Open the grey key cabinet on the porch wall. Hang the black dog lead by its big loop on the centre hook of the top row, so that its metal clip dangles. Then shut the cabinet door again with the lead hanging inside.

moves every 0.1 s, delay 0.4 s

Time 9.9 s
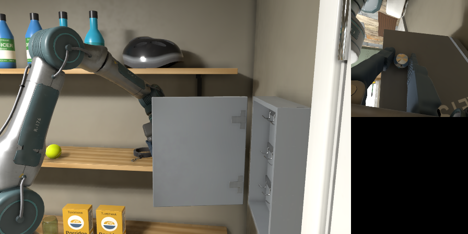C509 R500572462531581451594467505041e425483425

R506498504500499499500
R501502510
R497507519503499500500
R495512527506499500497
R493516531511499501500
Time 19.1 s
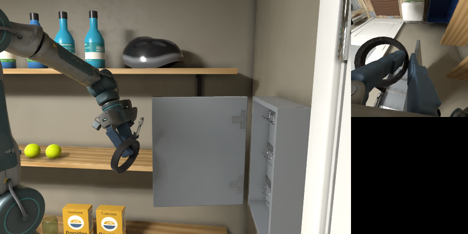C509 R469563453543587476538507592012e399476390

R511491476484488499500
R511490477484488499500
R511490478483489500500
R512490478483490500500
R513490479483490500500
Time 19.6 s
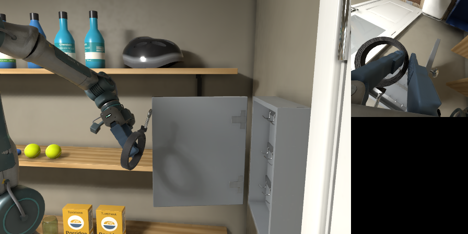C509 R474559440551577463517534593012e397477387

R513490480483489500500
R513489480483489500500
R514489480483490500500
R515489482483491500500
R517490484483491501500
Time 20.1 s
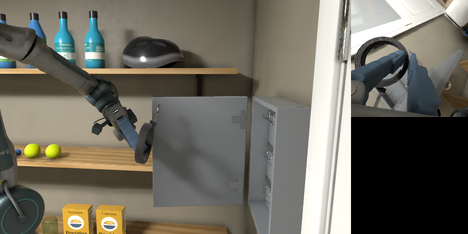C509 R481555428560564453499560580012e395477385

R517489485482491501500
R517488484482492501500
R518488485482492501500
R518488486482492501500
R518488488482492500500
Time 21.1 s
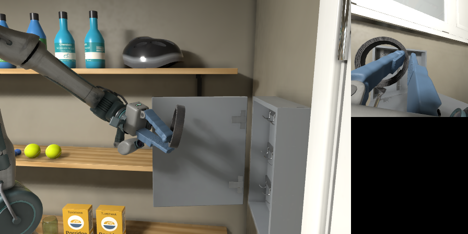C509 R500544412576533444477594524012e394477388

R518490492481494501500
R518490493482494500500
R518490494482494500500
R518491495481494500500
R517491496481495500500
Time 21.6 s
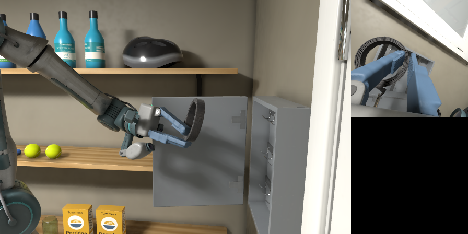C509 R511539407583516446473596487012e397476392

R516492497481496500500
R516493497481496500500
R516494499481496500500
R515495500481496499500
R513496501481497499500
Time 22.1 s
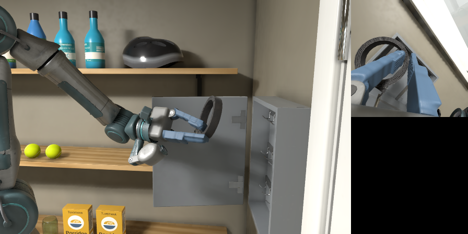C509 R522535404588498452476585453012e402476396

R513497502481497499500
R512497504481498498500
R512498506481499497500
R513500508480499497500
R514500510481500497500
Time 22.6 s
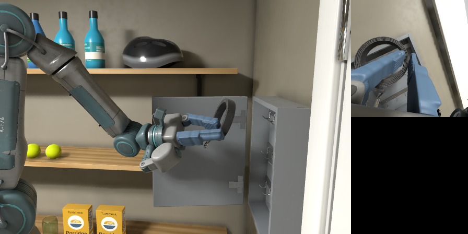C509 R531532404591483462480563425012e411476400

R515501509483500497500
R516501509485501497500
R515500506489501497500
R512499504494501498500
R505499501
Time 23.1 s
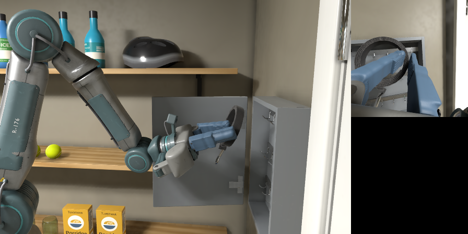C509 R539532408590467473484533407012e425479405

R499498500499500500500
R497498500
hold
hold
hold
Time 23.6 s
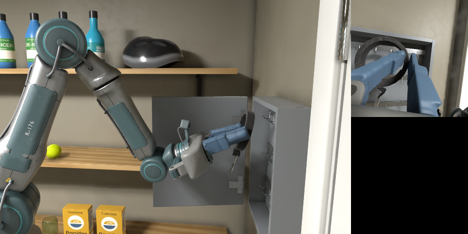C509 R546533411589460477483517403012e436482407

R498498501
R497499502
R497499502
hold
R498498500
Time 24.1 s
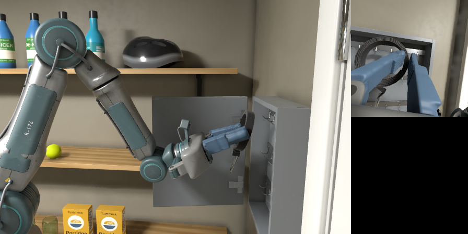C509 R546533411589460478483516403012e436482407

hold
hold
R501499499
R506499499
R512499498501500499500
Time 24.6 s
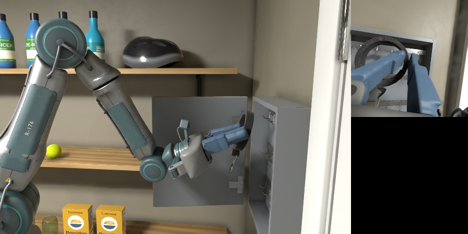C509 R546533411589460478483516403012e436482408

R515500497
R517500496
R516501496
R514502497
R511502498
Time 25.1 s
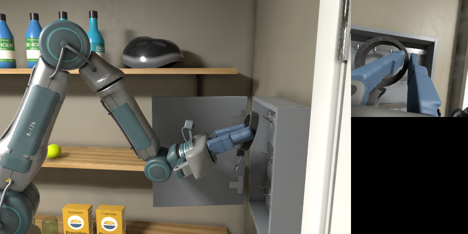C509 R550533411589459478483517403012e438483408

R510502498
R508502499
R506503499
R504503500
R501502500
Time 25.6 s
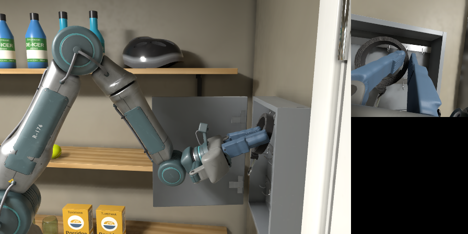C509 R559535409589459478483517403012e445486408

R499501500
hold
R499500500
hold
hold
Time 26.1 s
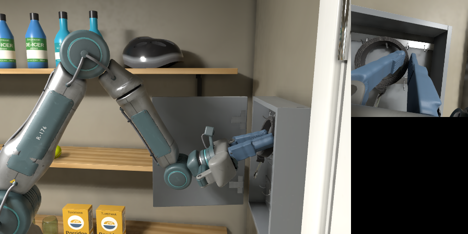C509 R562537409588459478484517403012e449488408

R499499500500500500500
hold
hold
R498498500
R498499500500500501517
hold
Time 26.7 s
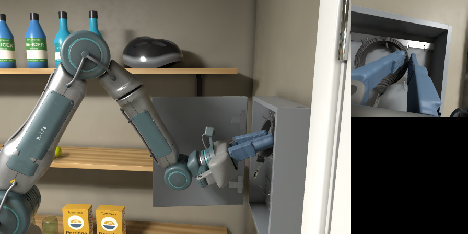C509 R562537409588459478484518403012e449488409

hold
hold
R497498500
R495499500
R491500499499500500500
R482502500
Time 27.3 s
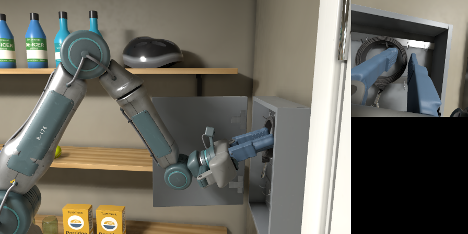C509 R562537409589459478484518403029e449488408

R473501501500500501500
R464495502502499503500
R459487503504498506496
R459476504506498509500
R462466506509498512495
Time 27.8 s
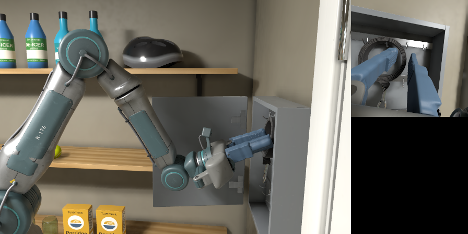C509 R559538408589459478484517403029e448487408

R466461509510499514500
R470461513511500515500
R475463518511501515500
R478466521511501514496
R480469524511502514500
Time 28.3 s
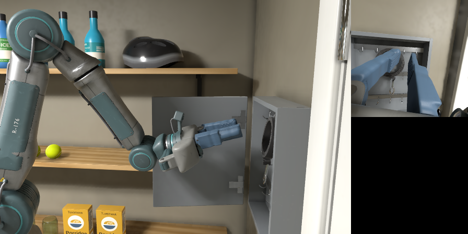C509 R540530410594473478484523404022e419477402

R480472527510502513500
R478477534510503513500
R477481539510503514496
R477486545509503515500
R477490548508502516500
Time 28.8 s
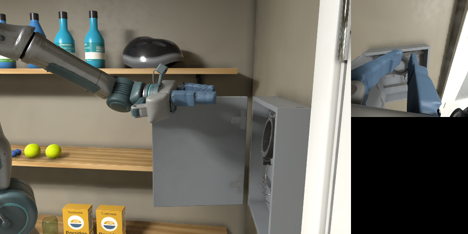C509 R527511420596503474475537411018e390477388

R477496549507501517500
R478501547506501517496
R480507542506500518500
R482512538506498519500
R484517531505497519500
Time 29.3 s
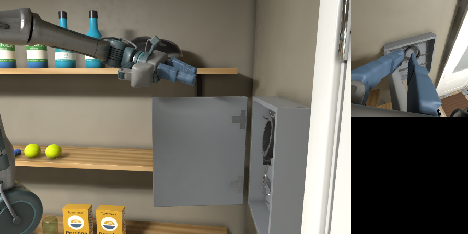C509 R515502442591532473461543419014e395477388

R486522524505497519500
R489527516505496519500
R490529509505495519497
R490530502505495518500
R491529497505495517500
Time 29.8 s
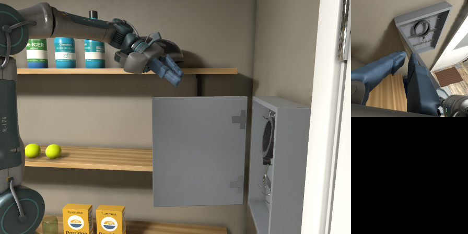C509 R504506465576562480450536421010e404476399

R493523495504496513500
R495514495503498509500
R497507496
hold
hold
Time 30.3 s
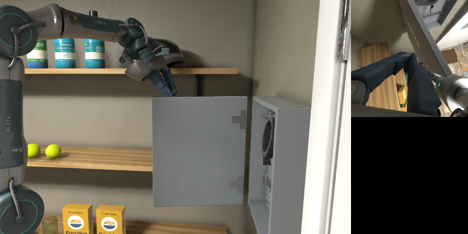C509 R499521470552585492447525419005e407476402

hold
hold
hold
R499499497
hold
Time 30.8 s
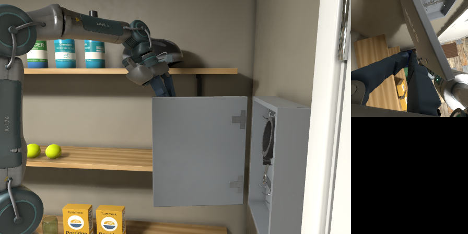C509 R498525469546589495446523419005e407476401

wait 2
R500499496
R500499492
R500499486500499501500
R500498481
R500498475
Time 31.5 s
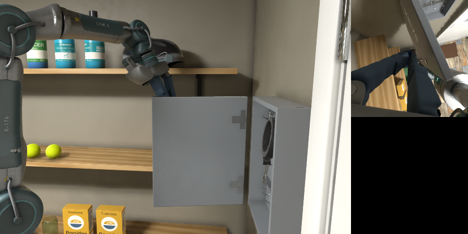C509 R498525469546589495446523419005e407476401

R501498469
R503499461
R505499455
R509499451
R513499451
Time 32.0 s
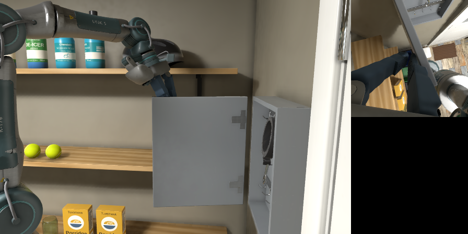C509 R499525460545589495447523418005e403476397

R518499452
R522499454
R525499457500501500500
R528499459
R532499462
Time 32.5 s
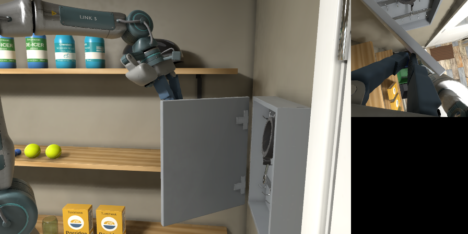C509 R504525436545589496447523418005e395476392

R534499465
R534499470
R531499475
R528499480
R524499485
